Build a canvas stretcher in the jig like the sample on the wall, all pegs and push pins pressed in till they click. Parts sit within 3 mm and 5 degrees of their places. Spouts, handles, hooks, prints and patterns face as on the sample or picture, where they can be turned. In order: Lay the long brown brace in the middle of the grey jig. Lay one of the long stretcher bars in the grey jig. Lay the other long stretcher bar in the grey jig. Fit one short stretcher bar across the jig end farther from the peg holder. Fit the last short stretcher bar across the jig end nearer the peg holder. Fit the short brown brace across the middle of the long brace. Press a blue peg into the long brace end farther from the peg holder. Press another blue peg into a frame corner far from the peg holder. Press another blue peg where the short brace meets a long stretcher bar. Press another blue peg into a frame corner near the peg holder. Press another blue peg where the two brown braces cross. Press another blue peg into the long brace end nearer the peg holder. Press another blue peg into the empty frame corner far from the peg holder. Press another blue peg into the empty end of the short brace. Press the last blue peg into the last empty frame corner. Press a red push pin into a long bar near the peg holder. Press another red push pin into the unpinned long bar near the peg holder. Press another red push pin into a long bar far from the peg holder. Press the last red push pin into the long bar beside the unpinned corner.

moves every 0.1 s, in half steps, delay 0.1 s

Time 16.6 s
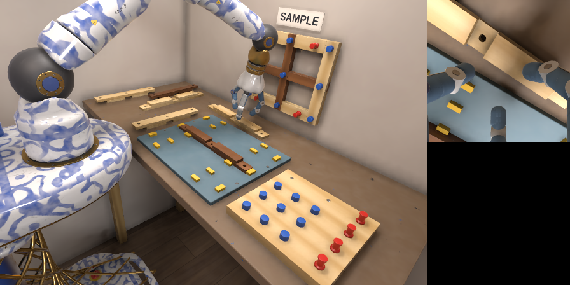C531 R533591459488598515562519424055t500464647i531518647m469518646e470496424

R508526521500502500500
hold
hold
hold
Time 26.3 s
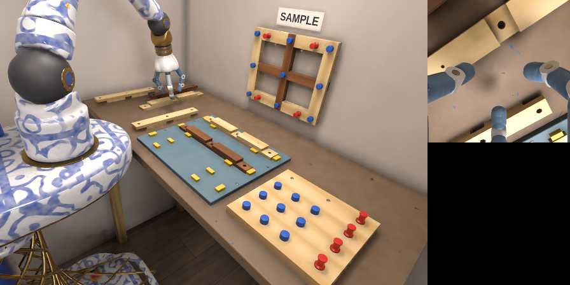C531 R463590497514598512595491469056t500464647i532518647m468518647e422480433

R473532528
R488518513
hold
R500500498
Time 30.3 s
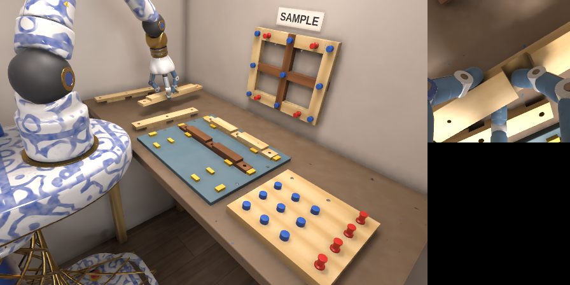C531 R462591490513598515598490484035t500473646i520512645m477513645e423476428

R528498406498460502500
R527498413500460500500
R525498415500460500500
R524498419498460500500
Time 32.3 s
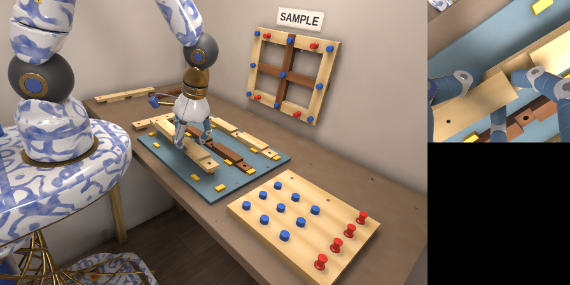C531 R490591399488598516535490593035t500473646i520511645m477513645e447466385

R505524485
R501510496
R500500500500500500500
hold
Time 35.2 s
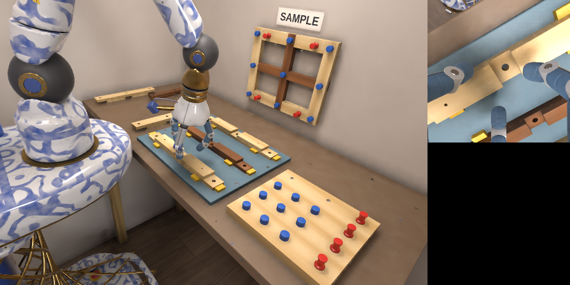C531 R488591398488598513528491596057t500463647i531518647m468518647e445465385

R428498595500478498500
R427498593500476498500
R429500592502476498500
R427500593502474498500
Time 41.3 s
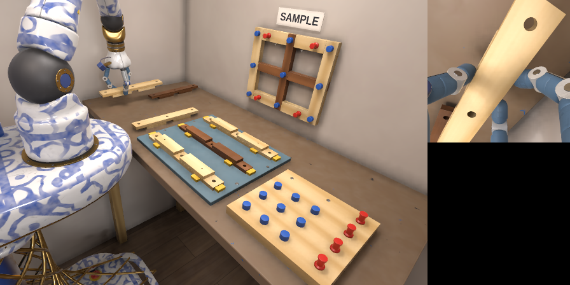C531 R418591496498599510434491575038t500466647i520513645m480513645e427477429

R574498421493500497500
R574498421
R576498423494500499500
R576498423494500499500
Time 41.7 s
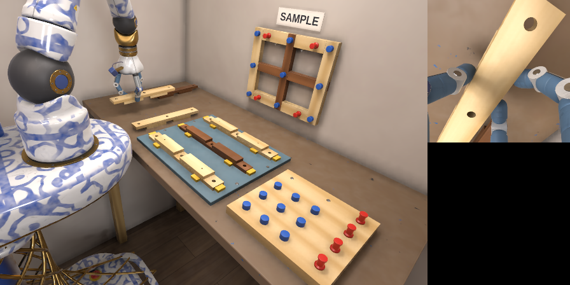C531 R433591480499600507434494575038t500466647i520512645m479513645e432472419

R576498423493500497500
R574498423495500497500
R574498423495500497500
R574498423
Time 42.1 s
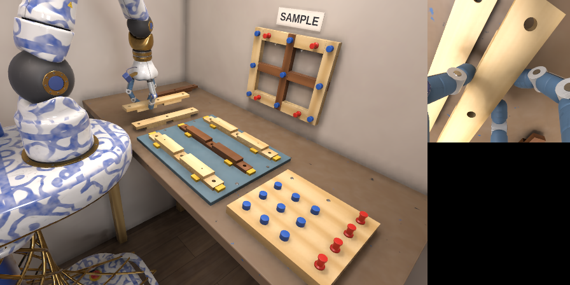C531 R449591464500600504434497575038t500466647i520512645m479513645e435468409

R574496423496500499500
R574498423496500499500
R573500426495500497500
R567502431
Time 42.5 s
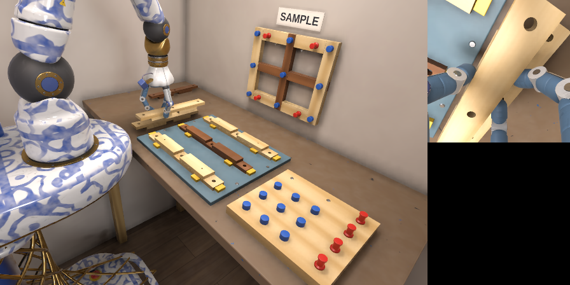C531 R465590448500600502434499575038t500466647i520512645m479513645e438466401

R551510449
R534516466
R515514485
R505504495
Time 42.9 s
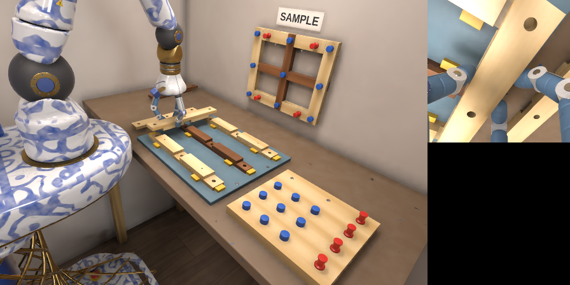C531 R474593438501600501434500575038t500466647i520512645m479513645e441466398

hold
hold
R501510504500502500500
R502520508502502500500
R504524507502502500500
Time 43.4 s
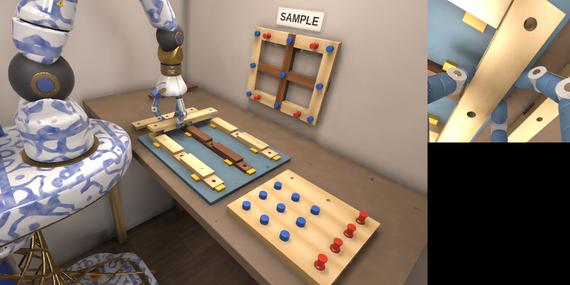C531 R475594438501600501434500575038t500466647i520512645m479513645e442467399

R500522502
R502520498
R502516498
R502510498
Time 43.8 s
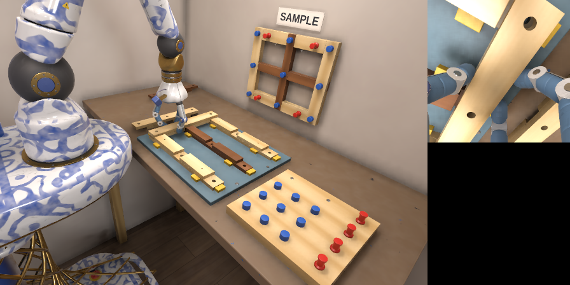C531 R475599439501600501435500576038t500466647i520512645m479513645e446469402

hold
hold
R502502498t500509498i500496500m501496500
R502502498500500502500t500501500i499500500m501500500
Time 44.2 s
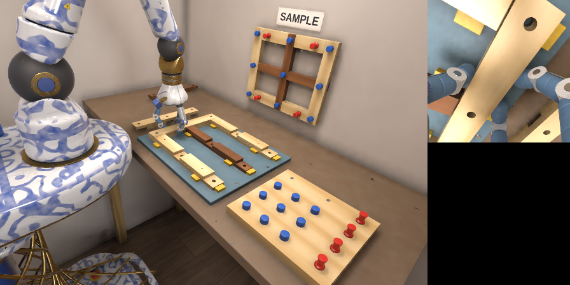C531 R475600439501600501435500576038t500466646i520512645m479513645e447469402

R500500498498500502500t500499500i501500500m499500500
R500500498t500498500i502500500m498500500
R498498498t500498500i503500500m497500500
R497496496498500502500t500498500i503501500m497501500
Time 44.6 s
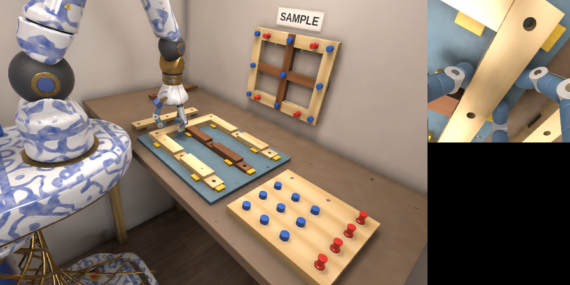C531 R475600438500600501435500576042t500463647i521514645m479514645e447469402

R497494496t500498500i503501500m497501500
R497494496t500499500
Rt500501500m499500500
Rt500503500
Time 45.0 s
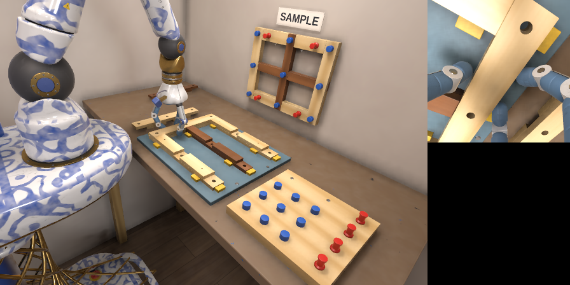C531 R474599437500600500435500576047t500462647i524515645m475515645e446469401

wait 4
R500498500
hold
Rt500501499
R500500500
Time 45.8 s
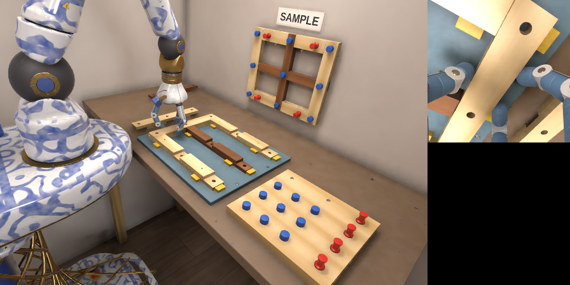C531 R474599438499600500435500576046t500464646i524515645m475515645e446469401

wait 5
R500498500t500501500
hold
hold
hold
R497468507500502500500
R496442521500506500500
R487450556500516498500m499500500
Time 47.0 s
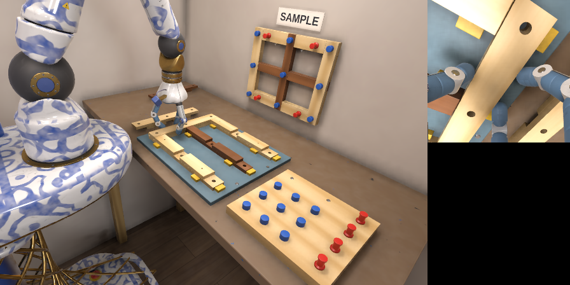C531 R474597438499600500435500576046t500465646i524515645m475515645e445468400

R480478592500528500500t500499501i505502501m496502501
R478496611500536500500t500499500m495502501
R476498609500538500500i505502501m495502501
R475500605500538500500i503502501
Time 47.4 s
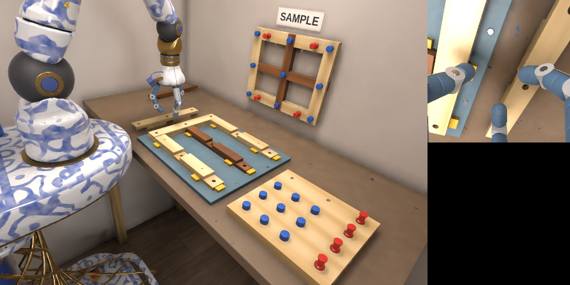C531 R471590454500600500449500586050t500464647i528516646m472517646e442469405

R476500603502540500500
R479502598502540500500
R479500596502540500500i501500500
R478500601500540500500
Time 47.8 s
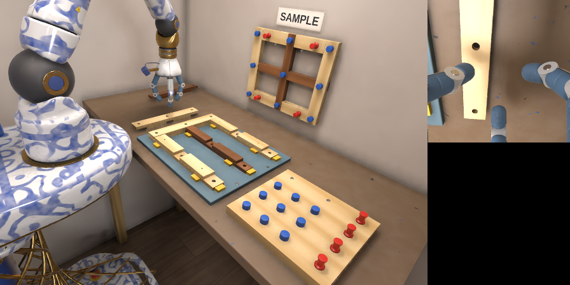C531 R466590475500600500475500597055t500464646i530518647m470518646e443474418

R478500603502540500500
R477500605502540500500
R475502607502538500500
R474502612502534500500
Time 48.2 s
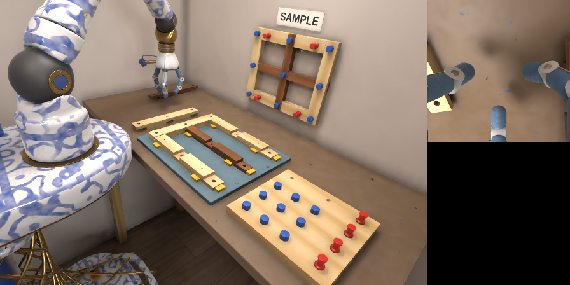C531 R461590497500600499504501600055t500464646i531518646m470518646e441483432

R478506609502530498500
R483518585502518498500
R487530558502508500500
R495522527
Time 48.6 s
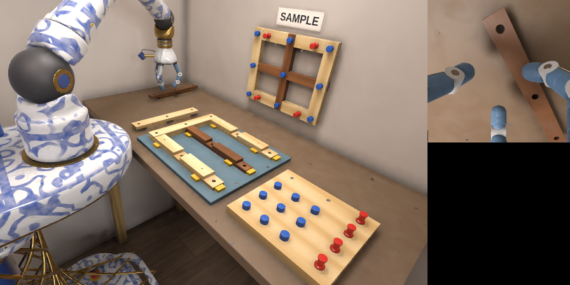C531 R456591518500600499525501597055t500464646i531518646m470518646e438497446

hold
R500500500
hold
R500502500t500502500i498499500m501499500
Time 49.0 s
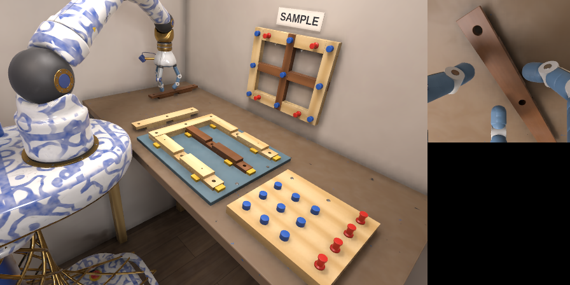C531 R455594522500600500526500597055t500464646i531518646m470518646e438501449

R500516502t500507499i491495498m509495498
R501532504500502500500t500501500i499499500m501500500
R501534504t500508498i490494497m510494497
R500528500t500498501i503502501m497502501
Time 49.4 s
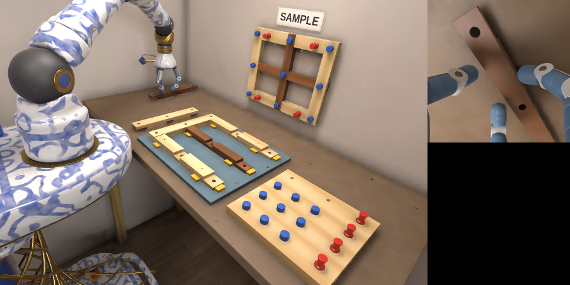C531 R455597522500600500526500597045t500468646i526515646m474515646e438502450

R500514498m496502501
Ri506504502m494504502
Ri503502501m497502501
hold
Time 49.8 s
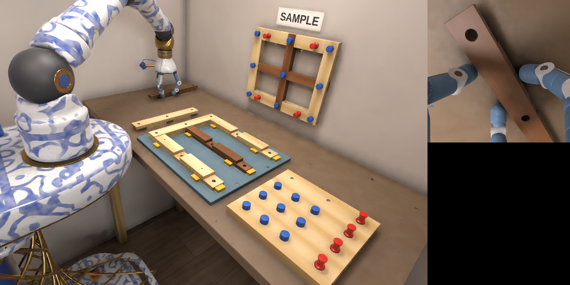C531 R455601522500600500526500596050t500467647i529517647m471516646e438504450

Rt500503500i497498500m503499500
Rt500509500i492495500m508496500
Rt500512500i489493500m511494500
Rt500502499i497498499m502498499
